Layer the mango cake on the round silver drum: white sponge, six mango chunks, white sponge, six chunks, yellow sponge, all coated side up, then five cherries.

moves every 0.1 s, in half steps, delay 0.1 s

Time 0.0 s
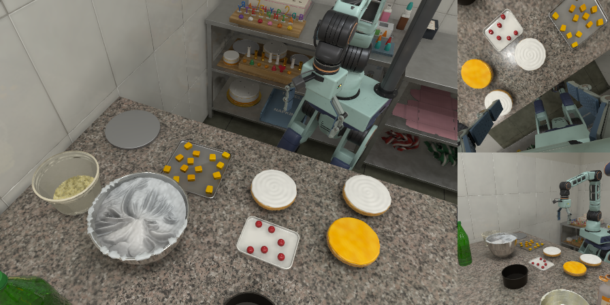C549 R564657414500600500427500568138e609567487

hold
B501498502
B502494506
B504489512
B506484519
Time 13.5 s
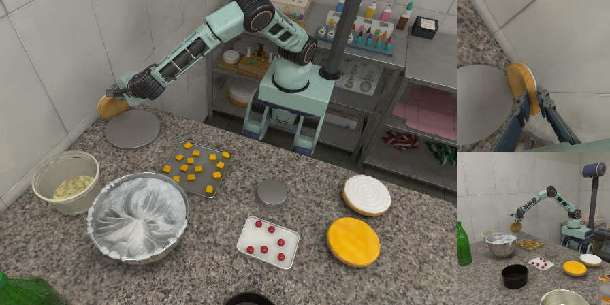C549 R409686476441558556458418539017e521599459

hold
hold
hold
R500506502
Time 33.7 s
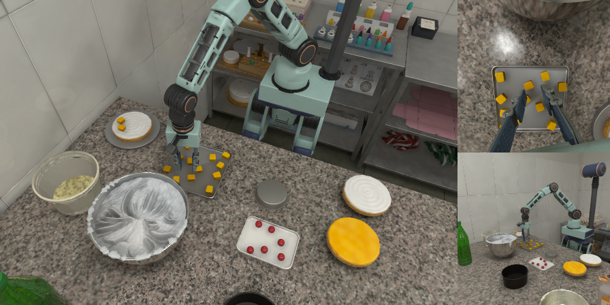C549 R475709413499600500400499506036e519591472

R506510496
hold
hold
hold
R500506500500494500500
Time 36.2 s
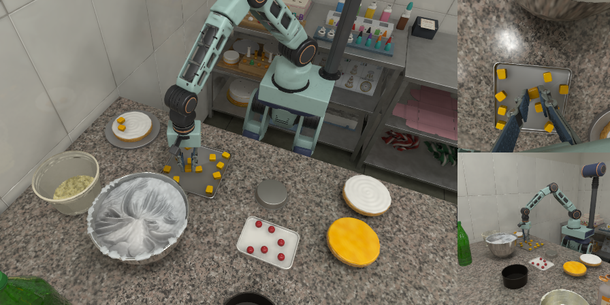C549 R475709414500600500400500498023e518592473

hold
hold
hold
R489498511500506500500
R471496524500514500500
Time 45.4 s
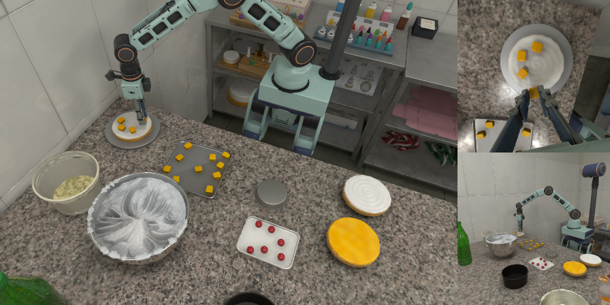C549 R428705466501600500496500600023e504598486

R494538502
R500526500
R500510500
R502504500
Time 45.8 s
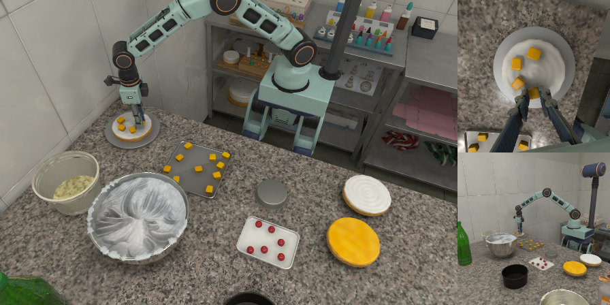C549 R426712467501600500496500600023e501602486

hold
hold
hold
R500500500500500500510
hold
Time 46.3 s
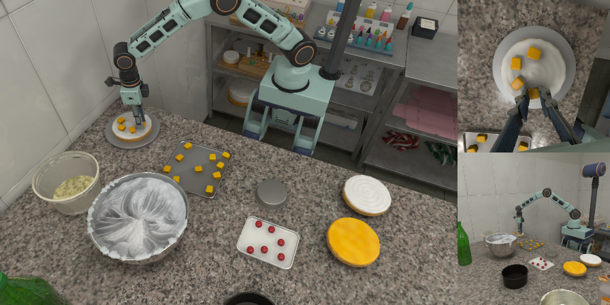C549 R426713467500600500496500600023e501602486

hold
hold
R500490500
R500474500
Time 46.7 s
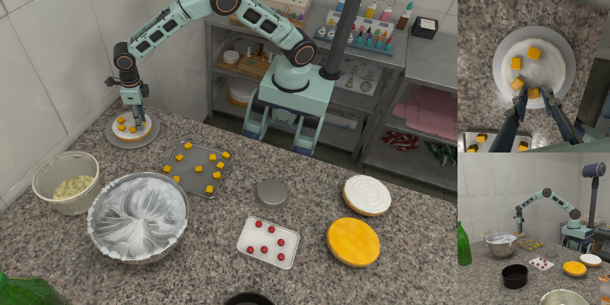C549 R426713467500600500496500600033e501602486

R504456496500498500500
R513444487
R532452472500496500500
R555474455500494500500
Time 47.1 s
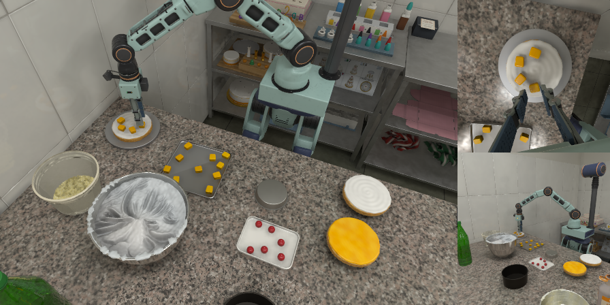C549 R427704466500600500495500600033e504598487

R572496439500494500500
R582508433500492500500
R586512429500492500500e541474481
R584512431500492500500
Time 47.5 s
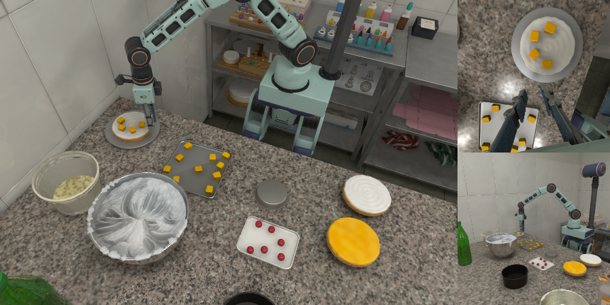C549 R442702454500600500490500600033e514590483

R582514431500492498500
R584514429500492498500
R584514431500492500500
R584514433500490500500
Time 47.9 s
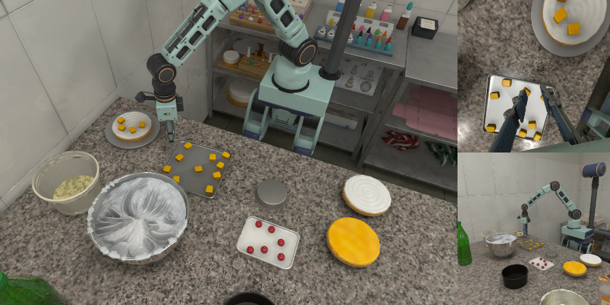C549 R461705438500600500484500599033e523586478

R578514435500492498500
R569518442500494498500
R551522457500494500500
R529520476
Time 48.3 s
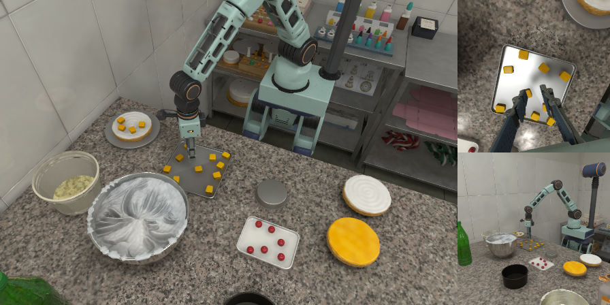C549 R479708425500600501478499598033e529585472

R511512491
hold
hold
R500500500
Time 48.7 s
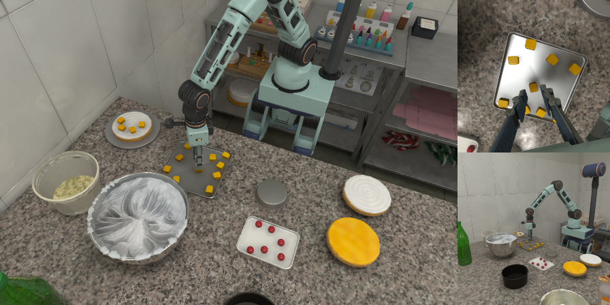C549 R483711421499600501477499597033e530585469

hold
R500506500
R498514500
R498526500500500498500
R498538500
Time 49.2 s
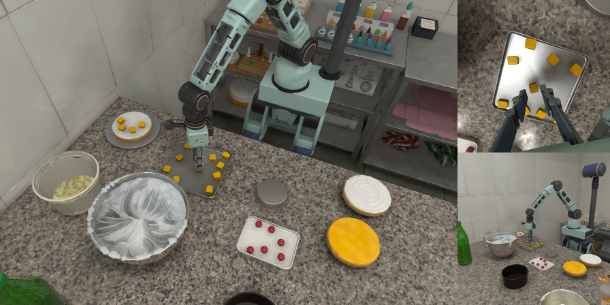C549 R483713421500600500477499597033e530586469

R500538500498502500500
R502528500
R500514500
hold
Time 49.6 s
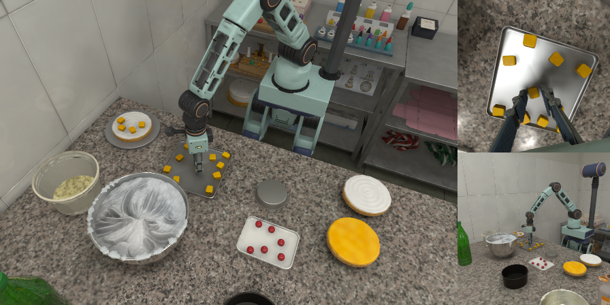C549 R483720421500600500478500598033e527589467

hold
R500500500500500500485
hold
hold
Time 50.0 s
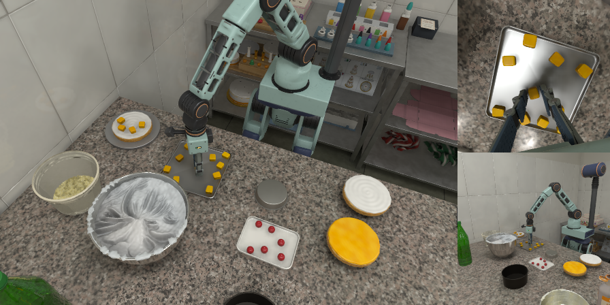C549 R483720421500600500478500598029e526590466

hold
R500498500
R500490500
R498476502
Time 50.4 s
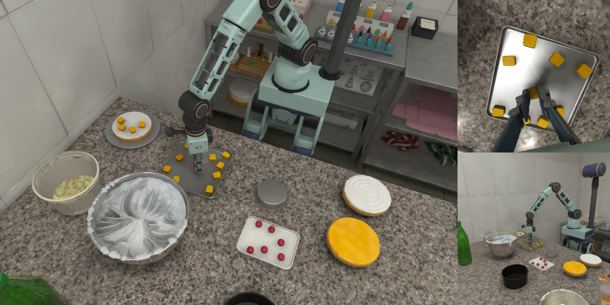C549 R483720421500600500478500598019e527589466

R494460504
R489452509
R487460509
R489474509
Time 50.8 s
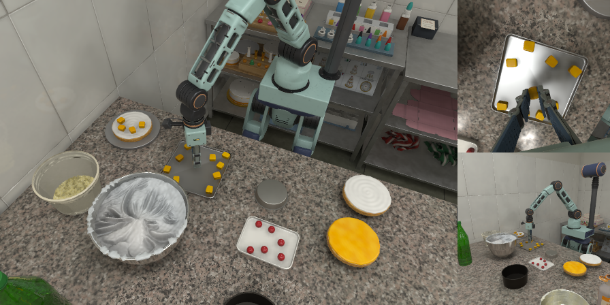C549 R481711422500600500478500598019e529586470

R494488504
hold
hold
hold
R491500509500504500500
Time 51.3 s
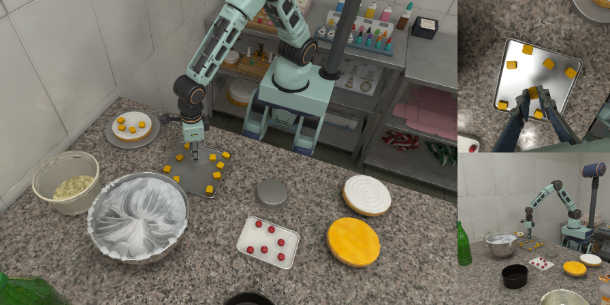C549 R480709423500600500478500598019e529585471

R477498521500508500500
R460494538500514500500
R445492553500522500500
R432492566500528500500
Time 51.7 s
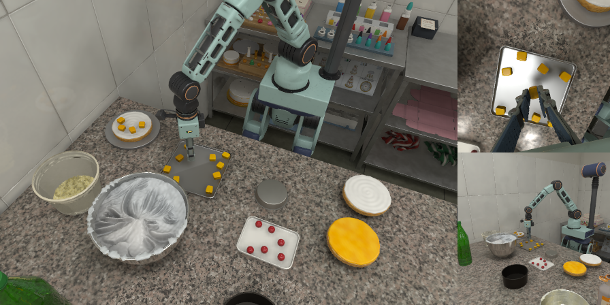C549 R475708428500600500484500599019e528585473

R424492575500530500500
R421490577500532500500
R423490577502532500500e464512526
R421490577502532500500
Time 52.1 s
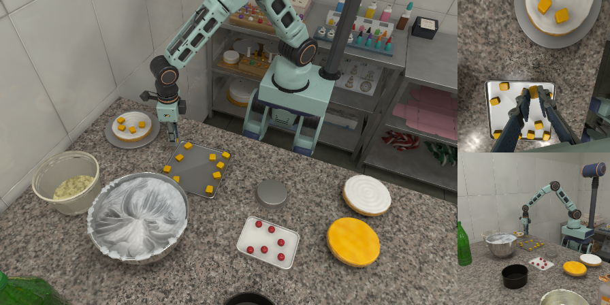C549 R459706443500600499506501600019e522586478

R421490579500532502500
R421492577500532502500
R422492575500532500500
R424496573502530500500
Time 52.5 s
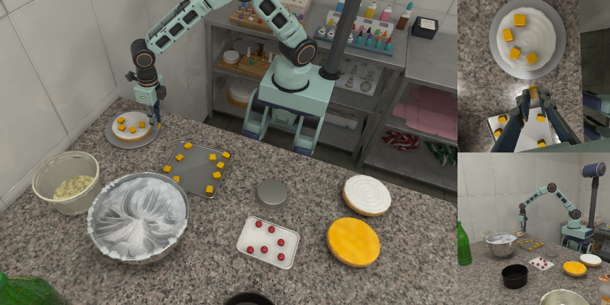C549 R441704460500600500531500595019e513591483

R430500568502528502500
R445514553500522502500
R464528536500514502500
R479536519500508502500
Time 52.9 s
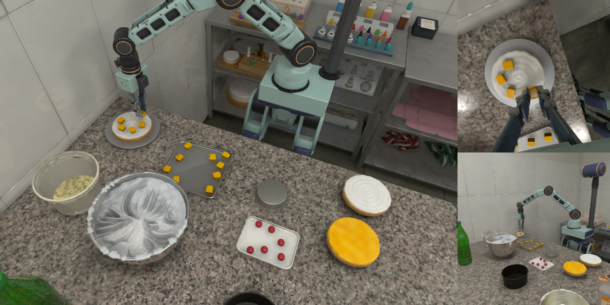C549 R426705475501600500550500587019e504598487

R492534506
R500526502
R500514500
R500506500
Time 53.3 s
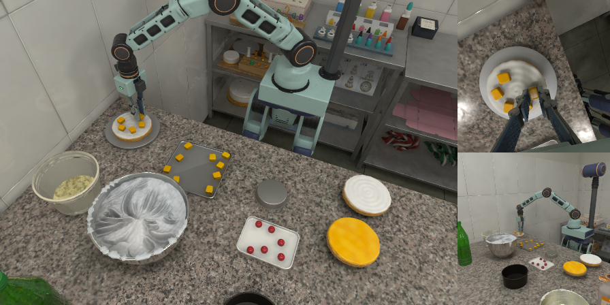C549 R423712477500600500553500585019e500602487

hold
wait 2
R500500498500500500510
hold
hold
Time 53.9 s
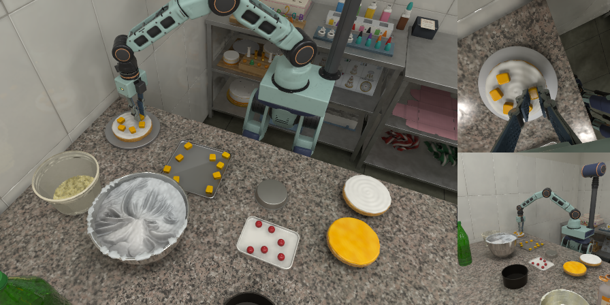C549 R423713477500600500553500585019e500602487

hold
hold
hold
hold
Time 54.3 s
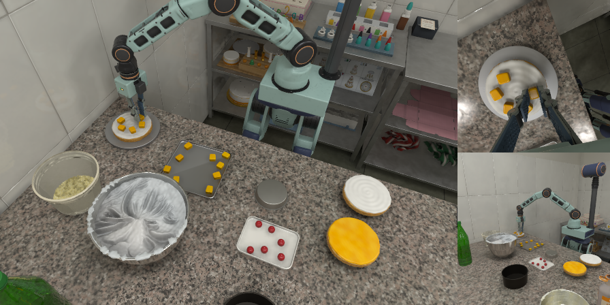C549 R423713477500600500553500585025e500602487

hold
R500492500
R500476500
R504458496
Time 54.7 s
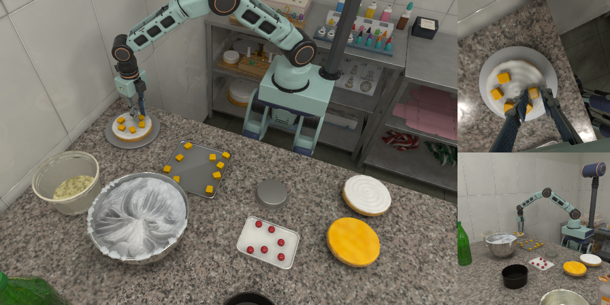C549 R423711477500600500553500585029e500602487

R513444487500502500500
R528450470500504500500
R547474447500508500500
R564498430500510498500
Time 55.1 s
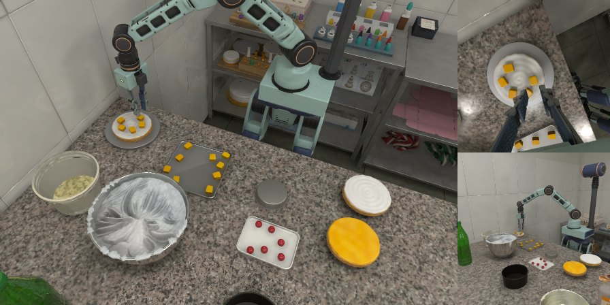C549 R428701472500600500555500584029e506596486

R571510424502510498500
R575514421502510500507
R573516421500510500500
R575518417498510498500
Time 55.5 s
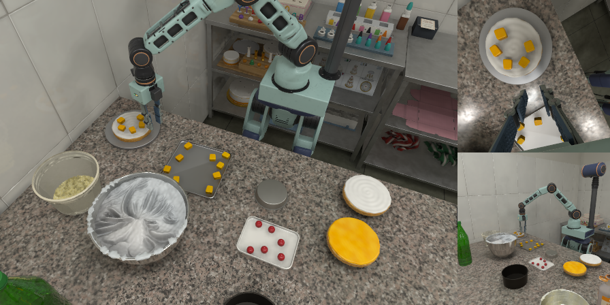C549 R444703456500600501561500579036e515591479

R575516419500510498500
R570518426500508500500
R560522436500508500500
R543522453
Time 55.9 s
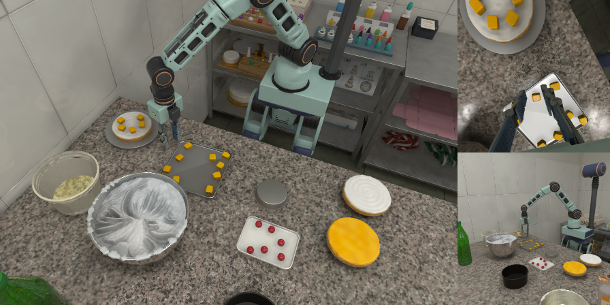C549 R460707439500600500566500575036e524588471

R524520472500504500500
R509512487498502500500
hold
hold
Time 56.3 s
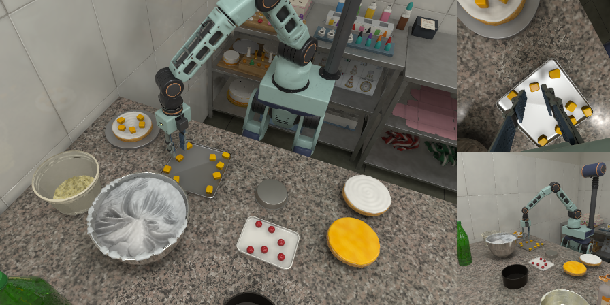C549 R465711433500600500568500573036e526589467

hold
hold
R500510502
R500522502
R502534500
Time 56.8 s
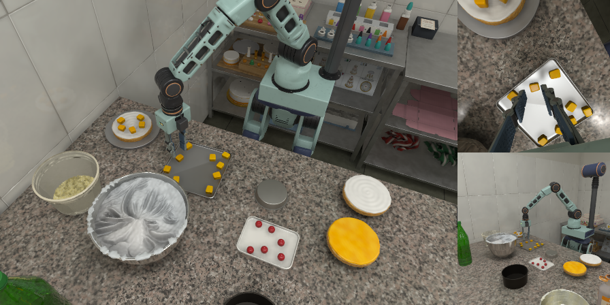C549 R465712434500600500568500573036e526589467

R502540500500498500500e482516495
R500532502
R498520502
R500510498
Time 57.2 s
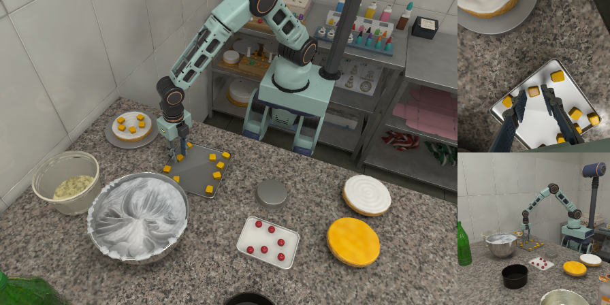C549 R465719434500600500568500574036e523592466

hold
hold
R500500500500500500485
hold
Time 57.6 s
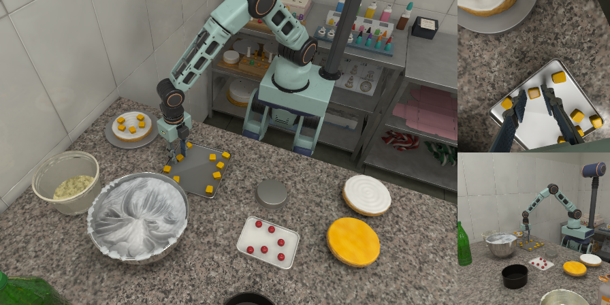C549 R465720434500600500568500574036e522593466

hold
hold
R500498500
R500488500
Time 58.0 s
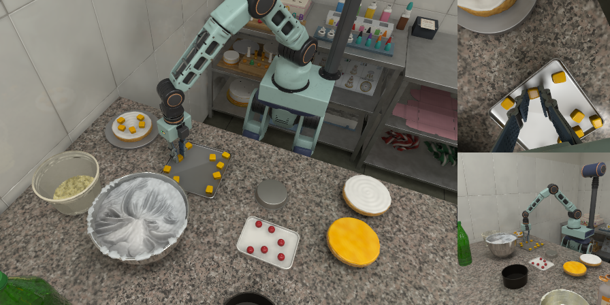C549 R465720434500600500568500574023e522593466

R500476502
R494460504
R489452509
R487460509
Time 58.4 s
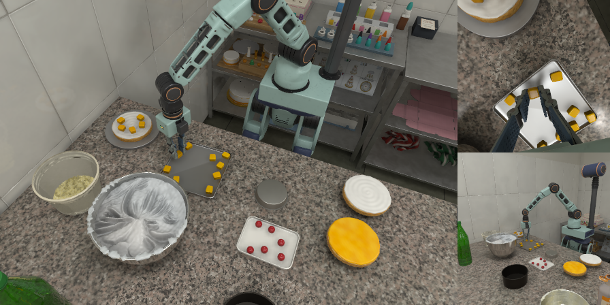C549 R464714434500600500568500574023e524591467

R489474509
R492488506
hold
R500500500
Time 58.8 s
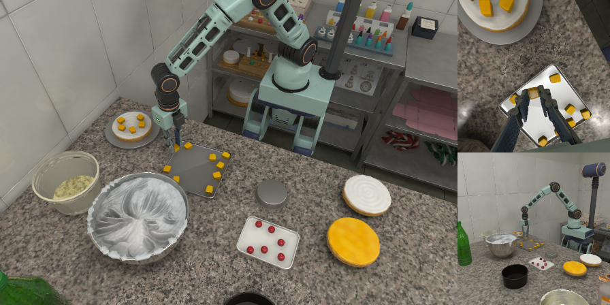C549 R462709436500600500568500574023e525589469

hold
R498500500
R490500507500496500500
R481498517500490500500
R466496532500480500500
R451494547500472500500
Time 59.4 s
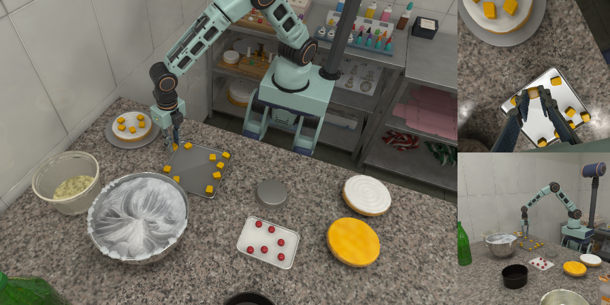C549 R460709437500600500565500576023e524589470

R439492556500466498500
R434490560500462498500
R432490562500462500500
R432490562500462502500
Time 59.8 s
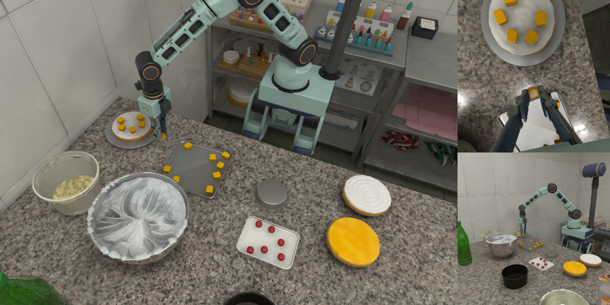C549 R447707449501600500544499590023e516591476

R432492562500462500500
R432492562500462500500
R432492562500462500500
R434490560500462500500
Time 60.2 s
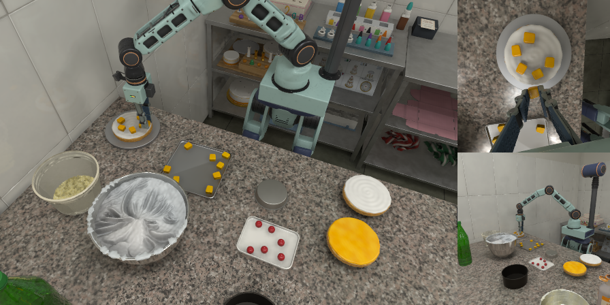C549 R432705463501600500516499599023e507596484

R434494560500462502500
R437500556498466502500
R451512543498472500500
R464526532500480500500
